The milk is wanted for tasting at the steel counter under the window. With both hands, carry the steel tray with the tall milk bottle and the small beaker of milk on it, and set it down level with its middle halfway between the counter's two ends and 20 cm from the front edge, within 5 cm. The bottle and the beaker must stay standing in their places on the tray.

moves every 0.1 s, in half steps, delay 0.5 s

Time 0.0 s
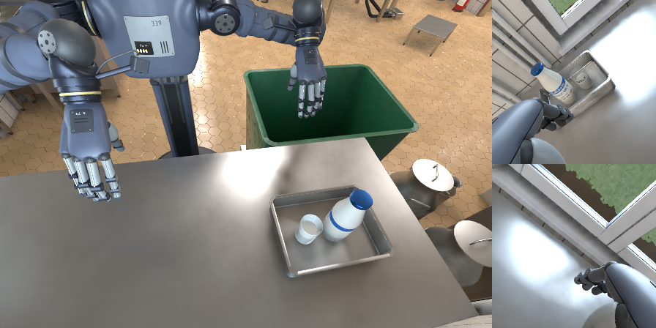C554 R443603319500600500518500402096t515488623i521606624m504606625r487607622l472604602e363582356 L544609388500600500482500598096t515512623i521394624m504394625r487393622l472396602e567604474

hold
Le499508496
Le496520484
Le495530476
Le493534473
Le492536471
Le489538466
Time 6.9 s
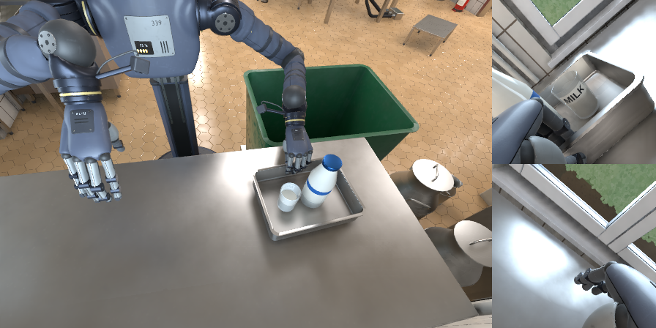C554 R443603319500600500518500402096t515488623i521606624m504606625r487607622l472604602e363582356 L545655361502596474490527596000t515459623i521447626m503449625r488450621l473446609e556629474

R515506506t500512501i500488501m500488500r500488500l500491505 Lt500499500i501500500m499500500r501500500l500499500
R534512512t500512501i500487501m500488500r500488500 Lt500501500i501498500m499499500r500498500l500498500
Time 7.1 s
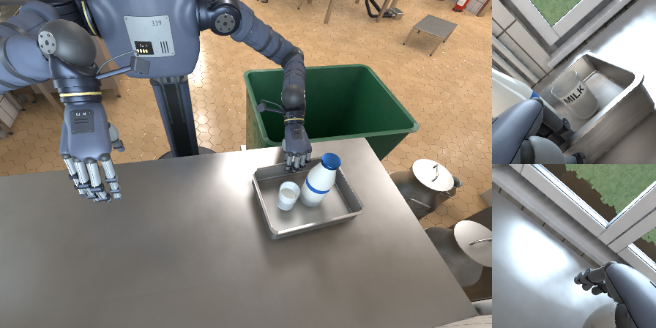C554 R443603319500600500518500402096t515488623i521606624m504606625r487607622l472604602e363582356 L544655361502596474490526596000t515459623i521447626m503449625r488450621l473446609e555629475

R553520518t500512500i500489500m500488500r500488500l501494503 L499494502t500502500i500497500m500497500r500497500l500496500
R574530526t500512500i500489500m500488500r500488500l501492503 L499494502t500503499i500497499m500496499r500496500l500495500
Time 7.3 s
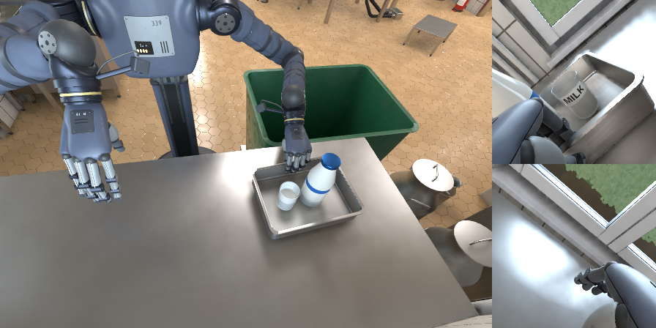C554 R443603319500600500518500402096t515488623i521606624m504606625r487607622l472604602e363582356 L544655361502596474490526596000t515459623i520447625m504449625r487450621l473447609e555629475

R591538531t500513500i500489500m500488500r500488500l501490502 L499492502t500508500i500492500m500493499r500492500l500492500
R601540532t500512500i500489500m500488500r500488500l500489501 L499476504t500516500i500485499m500485499r500487500l500488500
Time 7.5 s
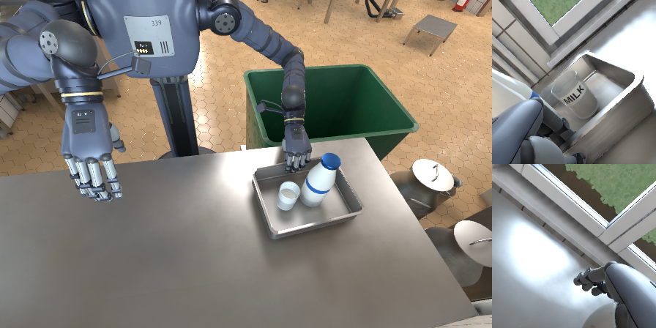C554 R444603319500600500518500402095t515492624i521601625m504602625r488602622l472601604e363582356 L544655361502597474490526596000t515460624i520446626m504449626r487449621l473447609e555628475

R607542533498498499500t500506500i500493500r500493500l500492500e594520506 L501454504500502500500t500516501i500485500m501488500r500483500l500484500
R606544535494490498500t500508499m500498499r500495500l500493500 L502432507m501487501l499487500
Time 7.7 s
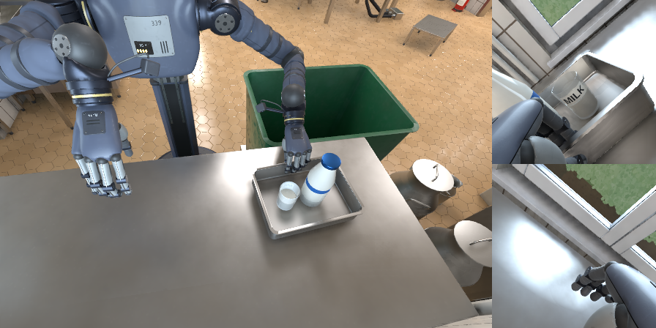C554 R448605321500600500518500402079t515500624i521593626m504594625r488594622l472596607e366582355 L544655361502596474490526596001t515461624i521444626m503447626r488448621l473446609e556628475

R606544537490478499500t500501500i500497500m500497500r500497500l500497500 L502424509501504498500m500493500r500491500l500491500
R606544537482464499500t500503500i500496500m500496500r500497500l500495500 L509432511498516491500m500495500e524464505
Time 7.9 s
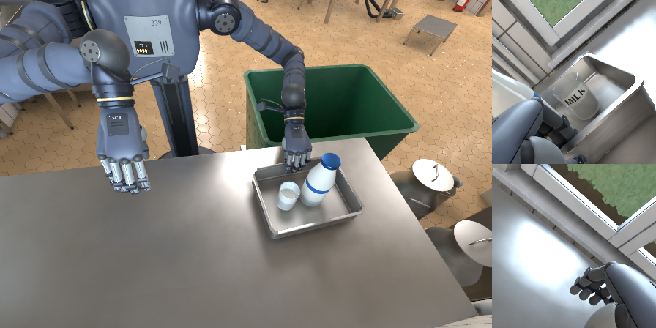C554 R456609324500600500518500402064t515508624i521585626m504586625r488586622l473591608e372583355 L544654361502596474490526596004t515463623i521443625m503445625r488446621l473443609e556628475

R606542537476454497500t500505499i500495499m500498500e550482513 L523450513496528484500e516468517
R601540538474448497500t501520496i500489498m500495499e540468512 L542474519496540478500e504480530
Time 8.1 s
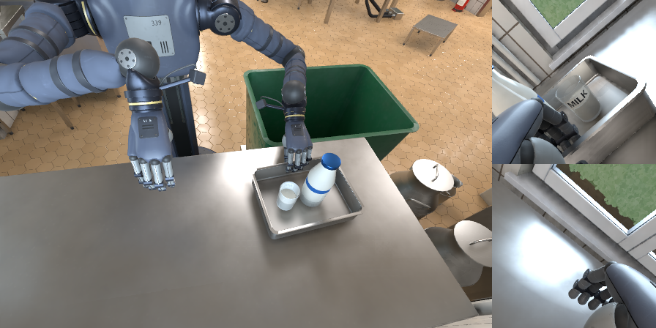C554 R468613327500600500518500402050t515515624i521579626m504579625r488579622l473583609e382584355 L544651362502596474490526596022t515472624i521434625m503436625r488438621l473435609e556627475

R592536533472446496500t500503500i500498500m500499500r500499500 L560492524495546474500
R577534531472446496500t500496501i500503500e522522509 L571502527493548473500
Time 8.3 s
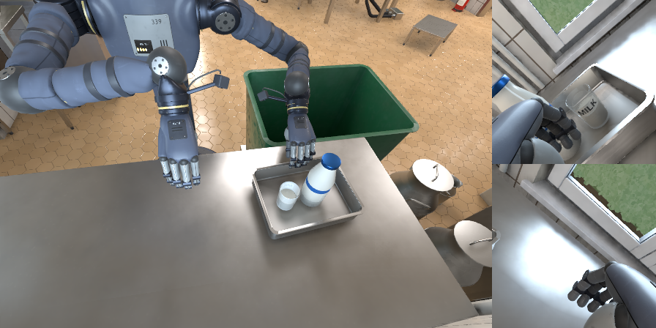C554 R480618331500600498523498403045t515518624i521577626m504578625r488577622l473580609e392586356 L545643363502596474491526596036t515479624i521427625m504430625r488429621l472426609e558623475

R560528524474446497500i500506501e507530504 L575500528493550473500
R538518513474446497500 L575500528493550473500
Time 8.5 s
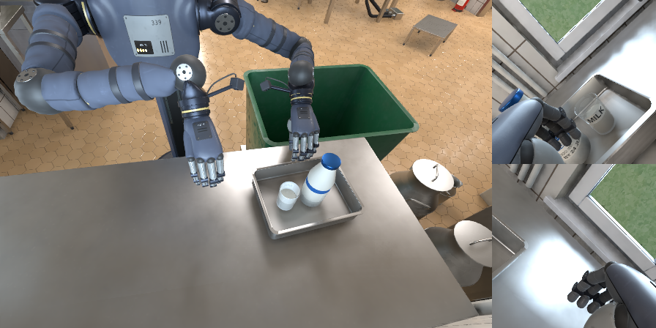C554 R491623334501600491537491408041t515518624i521574626m504575625r488575622l473578609e400588357 L546636364504596472500528596038t515480624i521427625m504427625r488426621l473424609e561619475

R517510507472446496500 L575502528493550473500
R504510501474446497500e456528487 L571502527496550472500
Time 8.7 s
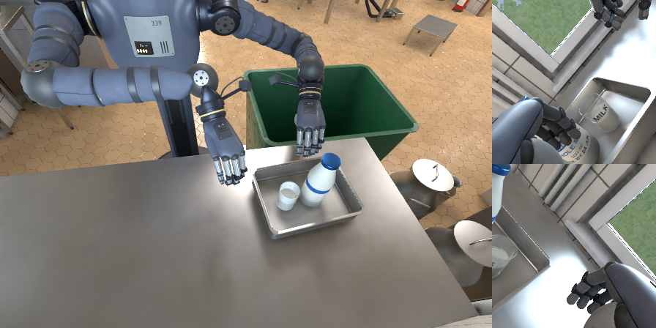C554 R502627338504598481554482418027t515529622i521568624m504573625r488575622l473576609e404584359 L551634366508595470517528594039t515480624i521427625m504426625r488426621l473424609e561617478

R499512496474446497500e451532488 L567500520496550472500
R501518488474446497500 L553508497494550471500
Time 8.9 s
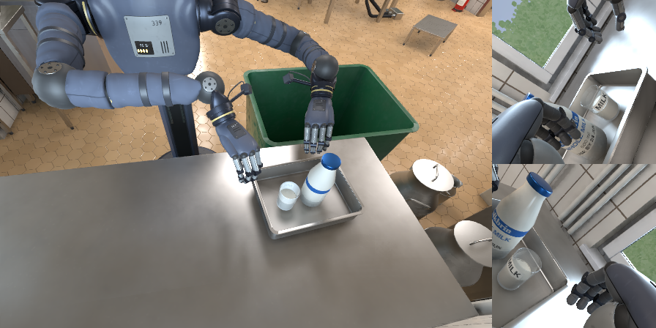C554 R510630341509596473569474432034t515524624i521572625m504573625r488574622l473576609e408586360 L560634369512593466536528589039t515480624i521427625m504426625r488426621l473424609e561616481

R504522485474446497500 L538514471493548473500
R504524485478454498500 L522518459495542476500
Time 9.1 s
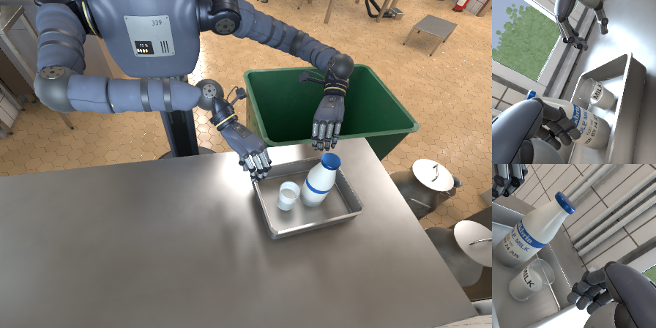C554 R515632342516593466580468450038t515521624i521574625m504573625r488574622l473576609e407588360 L568634372514591461555526580039t515480624i521427625m504426625r488426621l473424609e560616482

R504520487482460497500 L513518454496536478500
R503516488484466497500 L507516456497530480500
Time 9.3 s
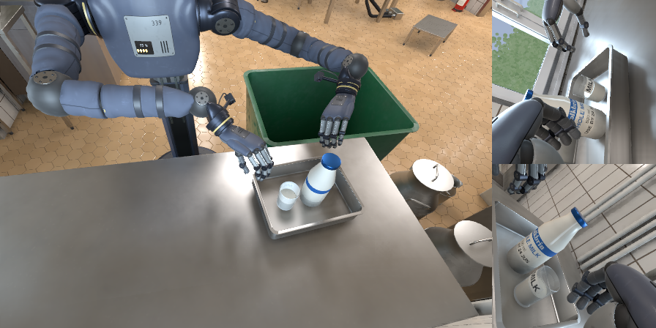C554 R515633342524589461588463471038t515521624i521574625m504573625r488574622l473576609e403590359 L576634374516589456571521567039t515480624i521427625m504426625r488426621l473424609e561616481

R502512492488476499500 L505512462496524486500
R502508494492486500500 L502510471496516491500
